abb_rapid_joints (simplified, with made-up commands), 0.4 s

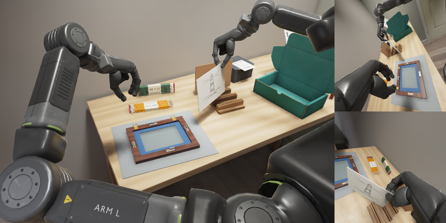R joints 109 46 -87 85 97 -66 21, 591 -185 194, -11 18 -98, 92 39 -3, 0, tips 15 40 123, 23 53 125, 6 52 125, -10 42 56, -22 41 51. L joints 97 49 -61 84 113 -84 -35, 528 205 232, 3 -10 -99, -28 95 -11, 17, tips 15 -31 124, 23 -63 125, 6 -62 125, -10 -40 66, -22 -39 60. Torso joints 211. Base. Camera -43 396 608, 70 -39 -60, -50 -87 -2
T_ROB_R: MoveAbsJ [109.3,46.4,-86.6,84.9,97.1,-65.9,20.8], v10, fine, tool0;
T_ROB_R: g_MoveTo 0.0;
T_ROB_R: Set_thumb [15.2,40.0,123.4];
T_ROB_R: Set_index [23.4,52.9,124.8];
T_ROB_R: Set_middle [5.9,51.6,124.9];
T_ROB_R: Set_ring [-10.0,42.5,56.0];
T_ROB_R: Set_little [-21.7,41.5,51.0];
T_ROB_L: MoveAbsJ [96.9,49.3,-61.3,83.8,112.8,-83.5,-34.9], v10, fine, tool0;
T_ROB_L: g_MoveTo 16.8;
T_ROB_L: Set_thumb [15.1,-30.7,124.0];
T_ROB_L: Set_index [23.3,-62.7,125.0];
T_ROB_L: Set_middle [6.0,-62.4,124.9];
T_ROB_L: Set_ring [-9.8,-40.2,65.8];
T_ROB_L: Set_little [-21.5,-39.0,59.9];
Set_torso [210.8];
Set_base [0.0,0.0,0.0];

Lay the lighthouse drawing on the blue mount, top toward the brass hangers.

T_ROB_R: MoveAbsJ [107.1,37.3,-83.7,78.7,104.7,-67.0,4.9], v200, fine, tool0;
T_ROB_R: Set_thumb [16.3,52.7,118.4];
T_ROB_R: Set_index [22.1,47.0,122.6];
T_ROB_R: Set_middle [5.5,44.9,121.7];
T_ROB_R: Set_ring [-10.3,41.9,56.2];
T_ROB_R: Set_little [-21.3,41.5,51.0];
T_ROB_L: MoveAbsJ [99.7,41.0,-63.2,82.4,114.1,-85.7,-36.0], v150, fine, tool0;
T_ROB_L: g_MoveTo 16.6;
T_ROB_L: Set_thumb [15.2,-30.5,124.0];
T_ROB_L: Set_middle [6.0,-61.7,125.0];
T_ROB_L: Set_ring [-9.8,-40.2,65.7];
T_ROB_L: Set_little [-20.9,-38.5,59.9];
Set_torso [209.8];
